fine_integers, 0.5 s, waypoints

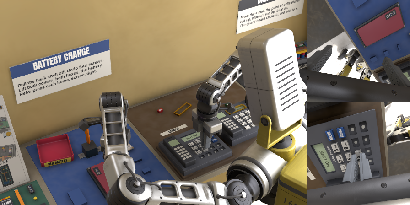R 322 -62 61, 0 0 -100, -94 35 0, 7. L 410 280 186, 0 0 -100, 45 -89 0, 110. Base. Camera -405 1052 1235, 52 -61 -60, -77 -64 -1
32206,-6153,6070,17867,-25822,-51,690,40995,28014,18632,30535,7259,28,11000,0,0,0

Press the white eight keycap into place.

32217,-6158,4729,17862,-25829,-48,0,40978,28005,18612,30538,7258,28,11000,-14,-1,-1
